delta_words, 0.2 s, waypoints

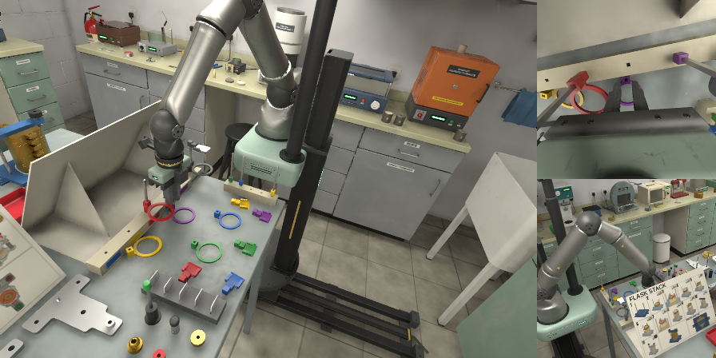R -195 542 606, 0 100 -1, 41 1 91, 18. Base. Camera 591, 8 58 81, 99 -14 0

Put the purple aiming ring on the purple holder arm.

R down 11 B500500500
